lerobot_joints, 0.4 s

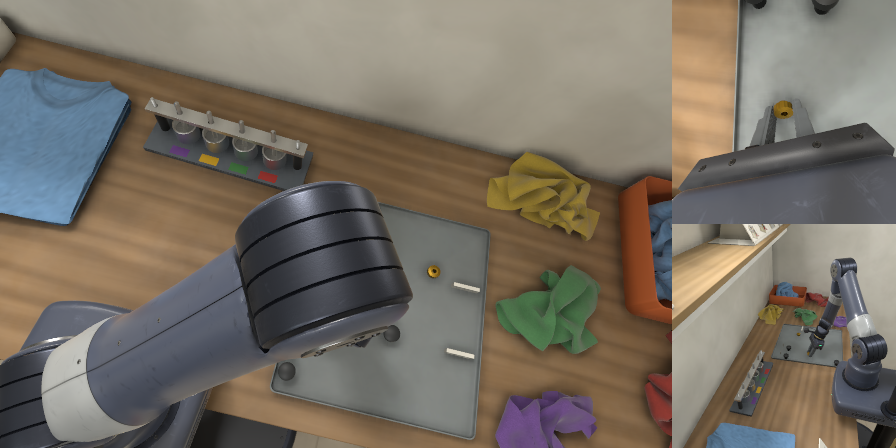R joints 56 53 109 55 26 -134, 329 -253 23, 32 16 -93, 45 -89 0, 26. Torso joints 581. Base. Camera 140 -228 812, 39 1 -92, 28 -95 11
{"j1.pos": 55.8, "j2.pos": 52.8, "j3.pos": 108.8, "j4.pos": 55.3, "j5.pos": 25.9, "j6.pos": -134.2, "grip.pos": 23, "t1.pos": 580.5, "forward.pos": 0.0, "left.pos": 0.0, "turn_left.pos": 0.0}

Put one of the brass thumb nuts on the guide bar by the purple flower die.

{"j1.pos": 51.6, "j2.pos": 49.3, "j3.pos": 108.7, "j4.pos": 35.4, "j5.pos": 23.4, "j6.pos": -111.3, "grip.pos": 16, "t1.pos": 580.6, "forward.pos": 0.1, "left.pos": 0.1, "turn_left.pos": 0.0}
